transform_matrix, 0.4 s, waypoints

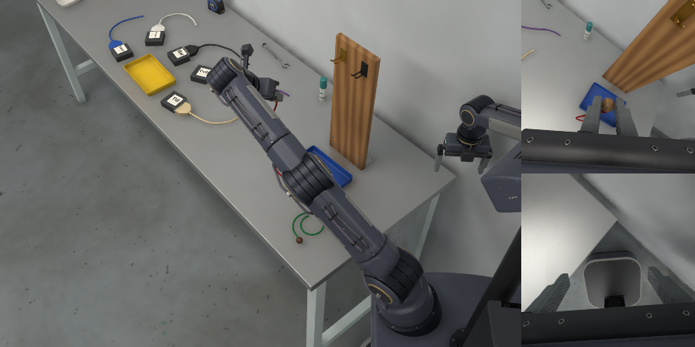R 446 4 925, 0 0 -100, 0 -100 0, 110. L 465 526 1150, 51 -44 -74, -32 -89 31, 18. Camera -623 374 2167, 62 12 -77, 12 -99 -5
right matrix: 1.000 0.002 -0.003 0.446 0.002 -1.000 -0.002 0.004 -0.003 0.002 -1.000 0.925; gripper: 0.110
left matrix: 0.800 -0.319 0.509 0.465 -0.077 -0.894 -0.441 0.526 0.596 0.313 -0.740 1.150; gripper: 0.018

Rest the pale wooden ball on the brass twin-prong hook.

right matrix: 1.000 0.002 -0.002 0.446 0.002 -1.000 -0.001 0.004 -0.002 0.001 -1.000 0.925
left matrix: 0.534 -0.572 0.623 0.475 -0.229 -0.807 -0.545 0.496 0.814 0.149 -0.562 1.230; gripper: 0.010
